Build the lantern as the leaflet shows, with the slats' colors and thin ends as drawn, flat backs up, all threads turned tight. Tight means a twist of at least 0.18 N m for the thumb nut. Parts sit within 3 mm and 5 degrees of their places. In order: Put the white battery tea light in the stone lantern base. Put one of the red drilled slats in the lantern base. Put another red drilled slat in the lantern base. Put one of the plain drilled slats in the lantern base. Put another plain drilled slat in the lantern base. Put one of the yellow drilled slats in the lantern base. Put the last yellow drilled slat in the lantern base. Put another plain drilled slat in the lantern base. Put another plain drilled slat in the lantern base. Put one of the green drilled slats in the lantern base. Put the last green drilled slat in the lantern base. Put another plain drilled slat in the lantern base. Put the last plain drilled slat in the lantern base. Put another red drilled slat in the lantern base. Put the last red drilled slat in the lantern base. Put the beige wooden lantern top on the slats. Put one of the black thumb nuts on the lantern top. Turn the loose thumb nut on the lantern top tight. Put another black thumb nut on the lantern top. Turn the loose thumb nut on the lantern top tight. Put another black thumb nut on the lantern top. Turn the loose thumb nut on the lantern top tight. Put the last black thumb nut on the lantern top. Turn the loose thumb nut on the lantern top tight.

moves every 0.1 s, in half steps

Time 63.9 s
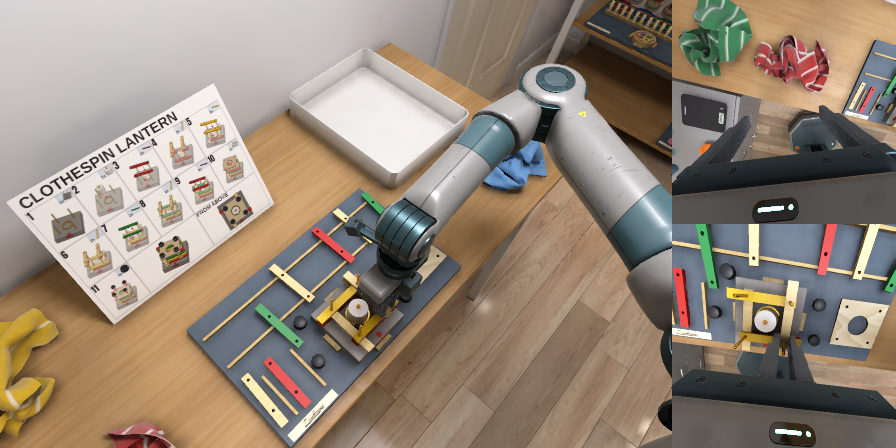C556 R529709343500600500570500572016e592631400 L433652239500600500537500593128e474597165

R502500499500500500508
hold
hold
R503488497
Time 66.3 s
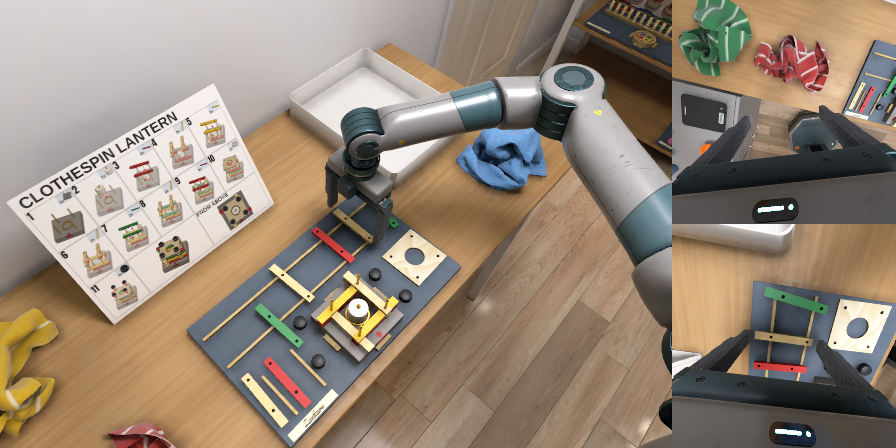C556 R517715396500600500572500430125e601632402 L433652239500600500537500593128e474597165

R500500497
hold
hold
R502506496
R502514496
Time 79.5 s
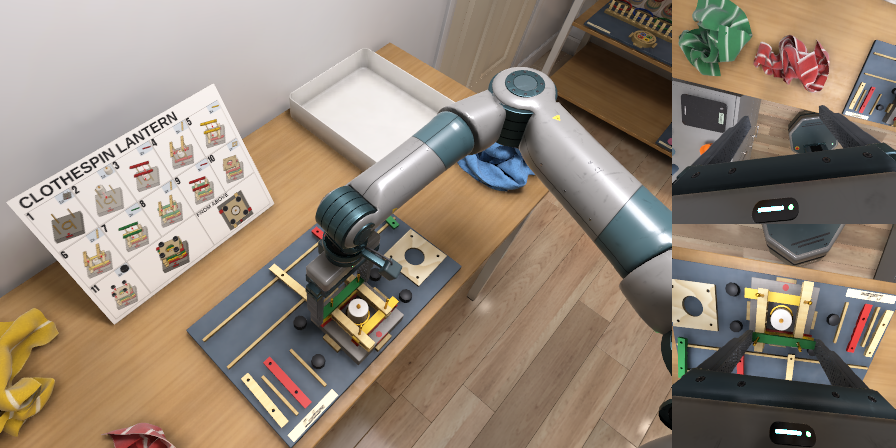C556 R509707347500600500430500428114e578629395 L433652239500600500537500593128e474597165

hold
hold
hold
R502498499500500500510
R502498499500500500508
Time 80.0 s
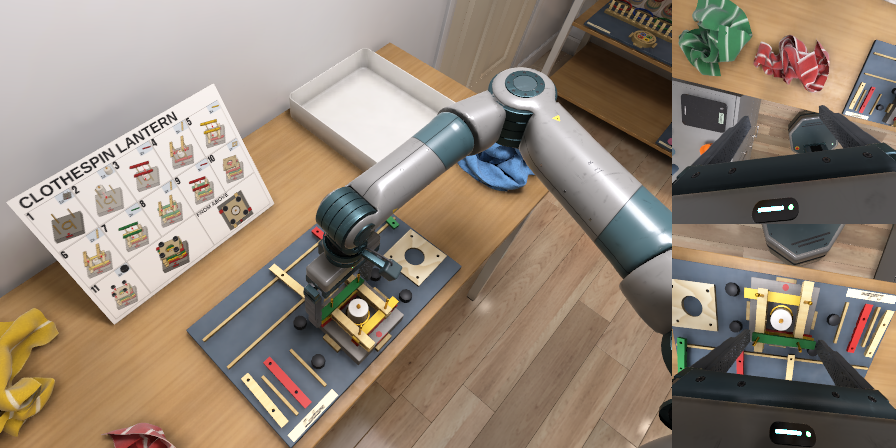C556 R509707347500600500430500428123e578630395 L433652239500600500537500593128e474597165

hold
hold
R502494499
R502478499
R503458500
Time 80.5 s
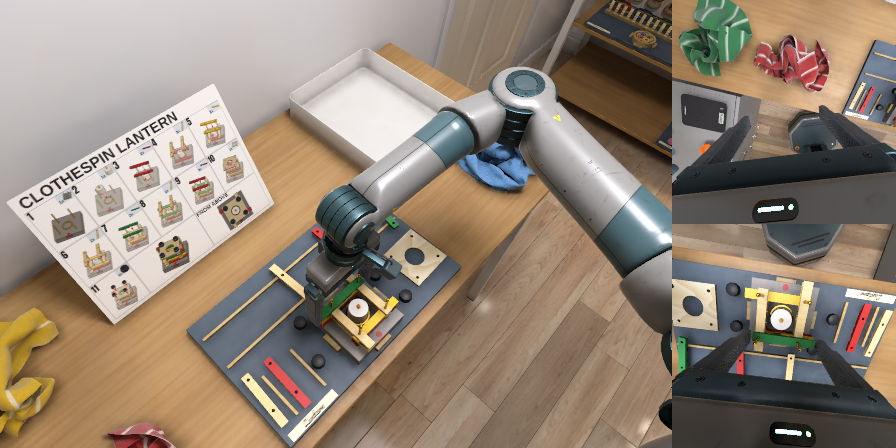C556 R508705347500600500430500428122e578629395 L433652239500600500537500593128e474597165

R504438502500504500500
R507430512500510500500
R519446542500534500500
R532470577500564500500
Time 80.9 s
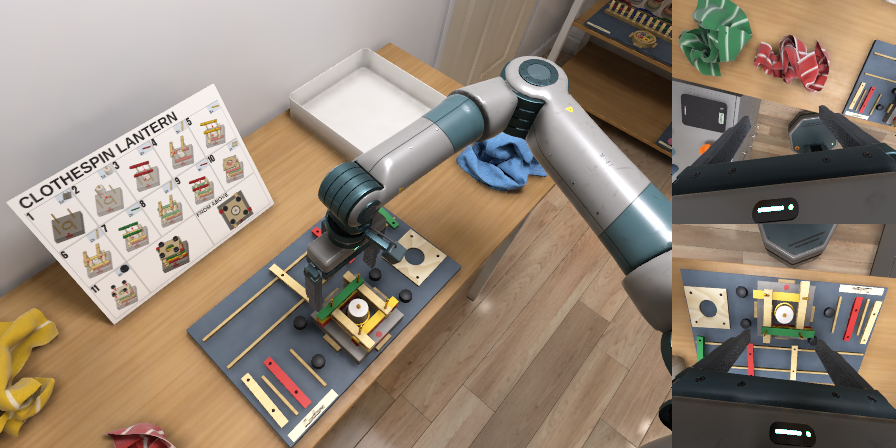C556 R509696349500600500426500433122e581625396 L433652239500600500537500593128e474597165

R547490614500594500500e588498529
R554498639500612500503e601502528
R560498652500622500500e606498525
R562500654500626500500
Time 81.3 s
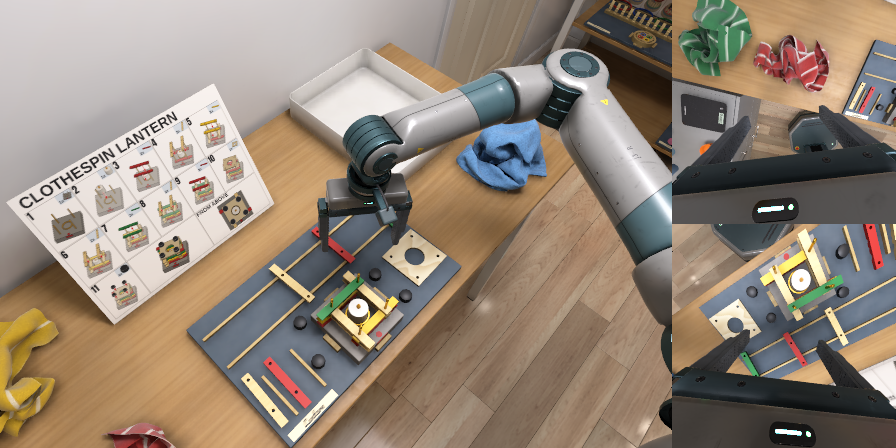C556 R519695374500600499400500496125e597625401 L433652239500600500537500593128e474597165

R562500654500626500500
R560508652502624499500
R556534641502614499500
R549562620502598499500
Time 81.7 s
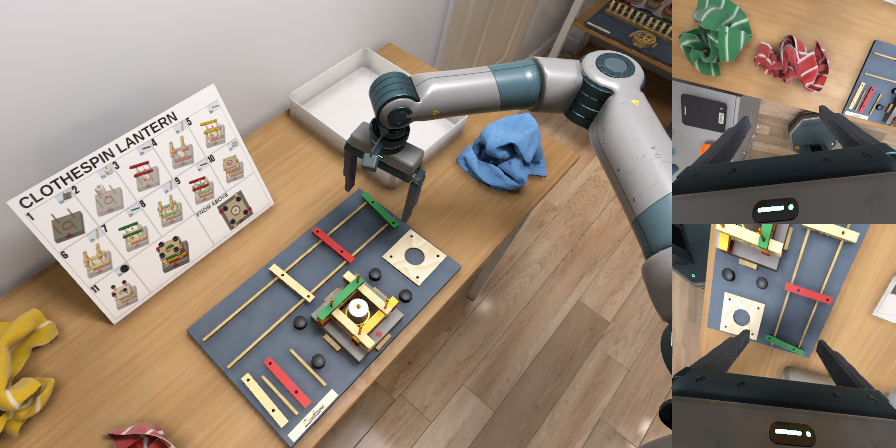C556 R528698399500600499422501562125e613626403 L433652239500600500537500593128e474597165

R533588581502568499500
R518594544503538500500
R507576515
R503546500
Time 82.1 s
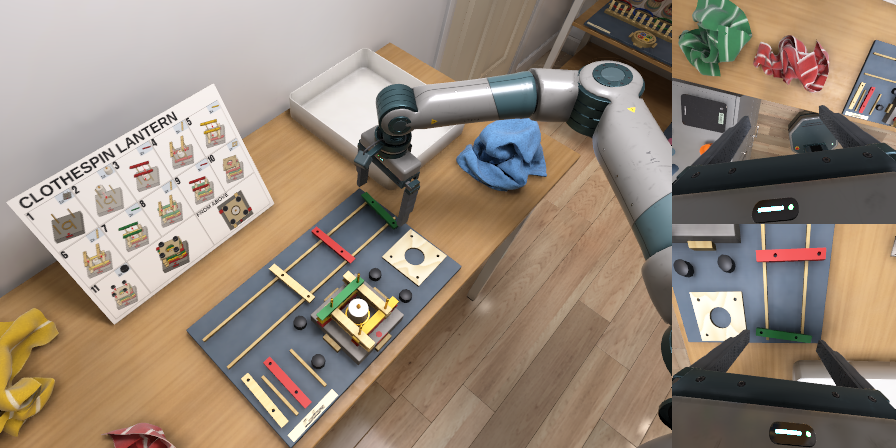C556 R532712408500600499439501579125e616631403 L433652240500600500537500593128e474597165

R500520497e490498500
Re494496499
R500500497
R502498499500500500500
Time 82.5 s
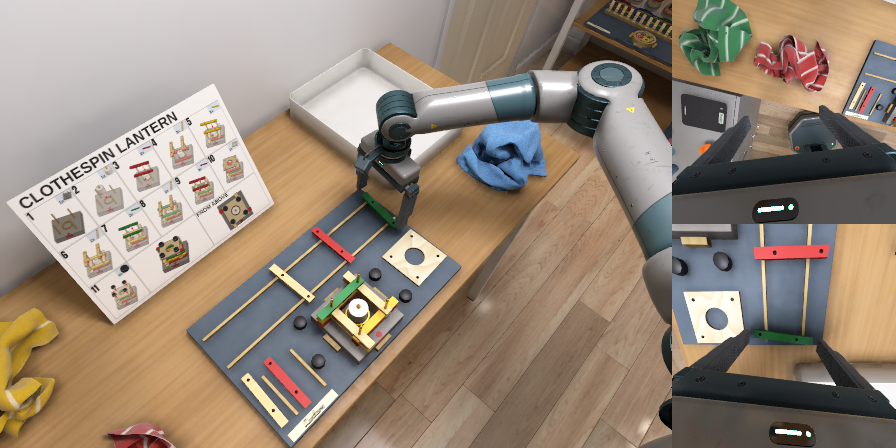C556 R532715407500600500439500579125e616631403 L433652239500600500537500593128e474597165

R502498499
hold
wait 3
R501498494
hold
